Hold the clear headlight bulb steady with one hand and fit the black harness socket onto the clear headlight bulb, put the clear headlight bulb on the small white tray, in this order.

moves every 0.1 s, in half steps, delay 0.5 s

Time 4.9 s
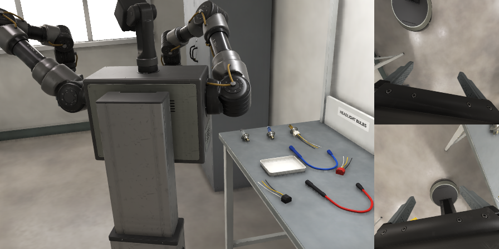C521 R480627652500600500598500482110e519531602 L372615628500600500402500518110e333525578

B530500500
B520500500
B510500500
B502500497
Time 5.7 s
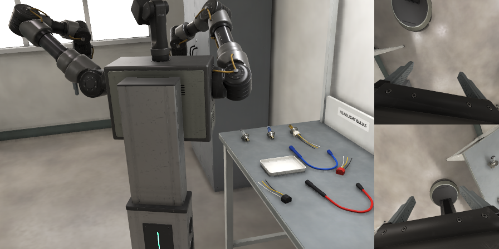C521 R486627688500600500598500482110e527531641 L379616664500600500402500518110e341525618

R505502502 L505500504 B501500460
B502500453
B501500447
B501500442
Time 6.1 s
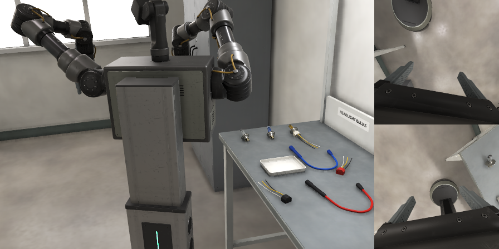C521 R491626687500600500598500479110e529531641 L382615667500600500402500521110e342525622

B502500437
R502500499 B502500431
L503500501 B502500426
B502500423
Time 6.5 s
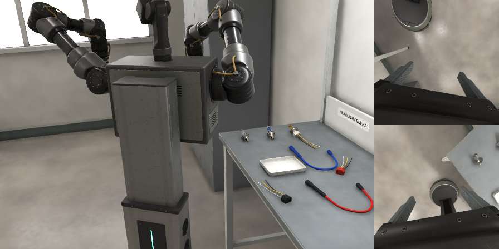C521 R508627684500600500594500466110e539531633 L398615678500600500406500534110e351525637

L504498498 B502500420
B502500420
R501498497 B502500418
B502500417
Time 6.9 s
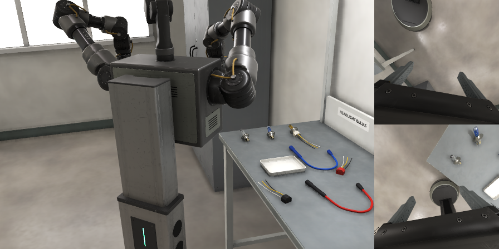C521 R532627675500600500586500448110e552531620 L423616691500600500414500552110e369525659

B502500417
B502500419
B503500421
B503500423
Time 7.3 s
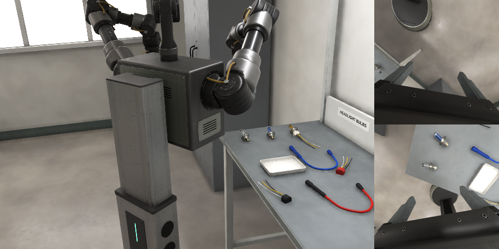C521 R559627657500600500571500429110e565531599 L458615699500600500429500571110e397525681

B502500426
B501500432
B502500437
B502500441
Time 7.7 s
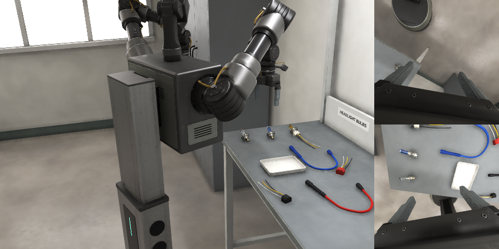C521 R582627632500600500551500414110e573531575 L494615698500600500449500586110e430525696

L498500501 B501500447
R499500503 L498500501 B501500453
B501500461
B501500468
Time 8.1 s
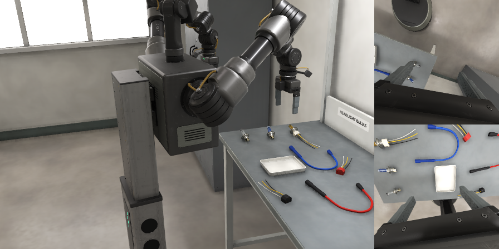C521 R595627610500600500533500406110e575531552 L521615692500600500467500594110e463525703

B501500475
L498500501 B501500483
R499500503 L496500502 B500500491
hold
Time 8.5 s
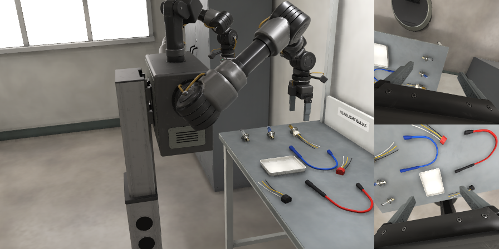C521 R602627587500600500516500401110e572531536 L544615681500600500484500599110e487525702

hold
hold
hold
hold
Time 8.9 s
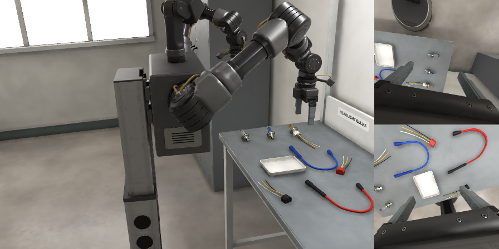C521 R604627579500600500509500400110e571531528 L553615676500600500491500600110e498525701

R497502495500502500460 L502502499499510498460
R495506491500506500460 L500506500496522497460
R489510483500512500460 L501512502492540493460
R485516476500518500460 L504516500488556491460
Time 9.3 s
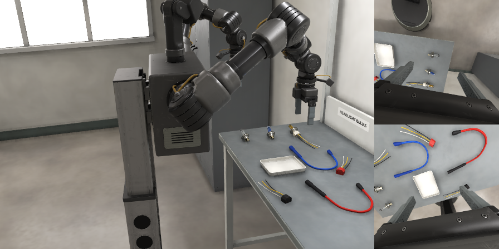C521 R604626579500600500509500400110e570531528 L552615676500600500491500600110e498525701

R483520468500522500468 L505522502484574488460
R482524467500524500500 L505524502485584485468
R480526463500526500500 L504526500485588481500
R479526466500526500500 L506526499488588477500
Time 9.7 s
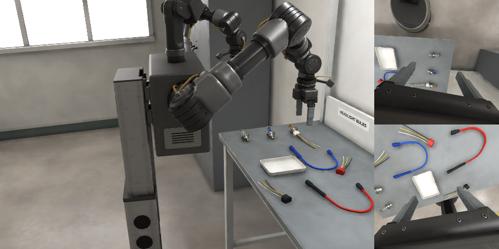C521 R603627578500600500506500400090e571531527 L552616676501600498501502600093e498526702

R480526463500526500500 L506530499488590474500
R479528466500526500500 L505530502489588472500
R481528465501524502500 L505530502489586467500
R482528467501524502500 L505532502490586465500
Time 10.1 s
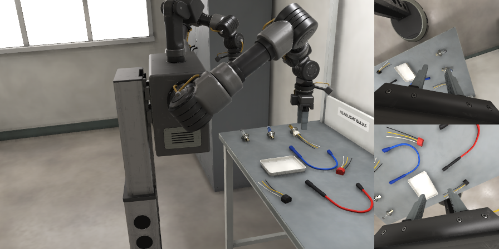C521 R600631573500600500492500400054e573532521 L553620677505599487545509589043e493535708

R482530467500524500500 L505534502492584461500
R480530468500524500500 L505534502493582458500
R482530467500524500500 L507534501496582455500
R482532467500524500500 L505536502496580452500
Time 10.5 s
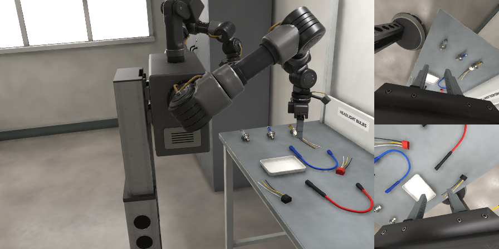C521 R595637565500600500472500404051e576534514 L555627677511595471592501538040e489546714

R482532467498522501500 L505536502497578449500
R482532467498522501500 L507536501496576447500
R481534469500522500500 L505538502497574445500
R481534469500522500500 L505540502500572441500
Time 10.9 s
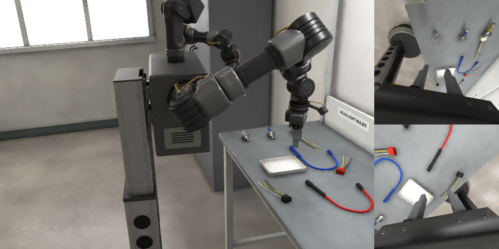C521 R592643558500600501456501410051e579537508 L556633677516589457595475481040e484560719

R484534470500522500500 L505540502500570438500
R484534470500522500500 L505540502501568436500
R484534470500522500500 L506542503500564434500
R482534471500520500500 L506542503501562431500
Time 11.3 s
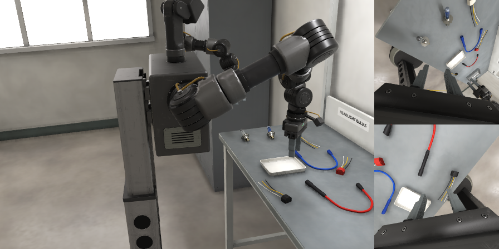C521 R588650551500600500442500418051e582541503 L557641678520581445558445439040e482569720

R482536471500520500500 L504544503504560427500
R485536472500520500500e515546469 L504546503504558425500
R485536472500520500500 L506546503504554425500
R485536472500520500500 L506546503504552425500
